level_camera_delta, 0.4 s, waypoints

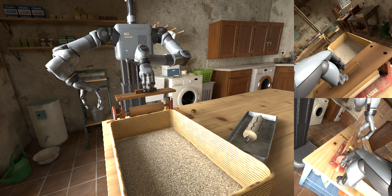R -278 200 627, 2 100 -1, 93 -1 36, 33, tips 17 22 123, 26 71 125, 6 71 124, -15 72 121. L -17 150 699, -2 100 -3, -27 2 96, 10, tips 17 -33 123, 25 -59 125, 6 -59 124, -13 -57 121. Base. Camera 1163, -2 28 96, 100 6 0

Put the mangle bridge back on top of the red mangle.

R500500500500500500501t500500500i500500500m500500500r500500500 L499502499500500499490t504467485i498522490m500508496r500506498 B500500500
